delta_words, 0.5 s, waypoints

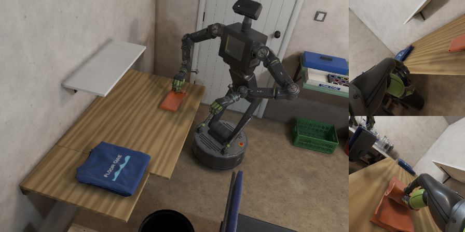R 119 1259 1775, -20 84 -50, -30 -54 -79, 1, tips 15 39 123, 22 54 127, 9 56 128, -13 48 122, -27 49 110. L 347 1188 1457, -40 90 -17, 83 44 35, 36, tips 15 -21 124, 21 -72 125, 4 -72 125, -12 -73 122, -28 -75 109. Base. Camera 1327, 5 65 76, 100 -7 0

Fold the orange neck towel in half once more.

R right 7 down 15 away 15 tipnear 4 ccw 1 tipleft 2 close 1t506541475i496471485m496482490r500499500l500500500 L right 0 close 1t500500500i500500500m500500500l500500500 B500500500
